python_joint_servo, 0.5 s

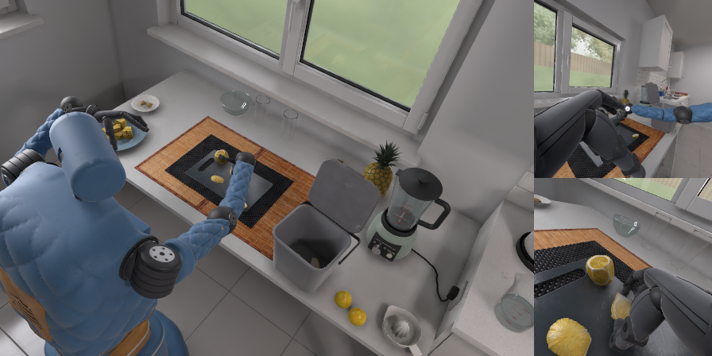R joints 72 -3 -42 36 47 -52 7, 731 -1 8, -10 25 -96, 94 34 0, 26, tips 17 17 108, 27 75 109, 6 44 74, -13 40 67. L joints 16 47 18 126 110 -66 10, 422 229 266, -10 -82 -57, -81 40 -43, 96, tips 17 13 122, 29 -106 123, 6 -107 125, -18 -107 121. Torso joints 254. Camera -219 -683 1241, 60 33 -73, 57 -81 10
right.servo_j([1.253, -0.046, -0.741, 0.633, 0.813, -0.914, 0.128])
right.gripper.move(0.026)
right.move_thumb(0.017, 0.017, 0.108)
right.move_index(0.027, 0.075, 0.109)
right.move_middle(0.006, 0.044, 0.074)
right.move_ring(-0.013, 0.040, 0.067)
left.servo_j([0.273, 0.827, 0.308, 2.207, 1.928, -1.155, 0.173])
left.gripper.move(0.096)
left.move_thumb(0.017, 0.013, 0.122)
left.move_index(0.029, -0.106, 0.123)
left.move_middle(0.006, -0.107, 0.125)
left.move_ring(-0.018, -0.107, 0.121)
torso.move(0.254)

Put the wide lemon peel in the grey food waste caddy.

right.servo_j([1.286, 0.003, -0.850, 0.704, 0.890, -0.937, 0.203])
right.gripper.move(0.009)
right.move_thumb(0.018, 0.020, 0.107)
right.move_index(0.027, 0.071, 0.107)
right.move_middle(0.006, 0.044, 0.069)
right.move_ring(-0.013, 0.040, 0.061)
left.servo_j([0.272, 0.828, 0.309, 2.208, 1.928, -1.154, 0.174])
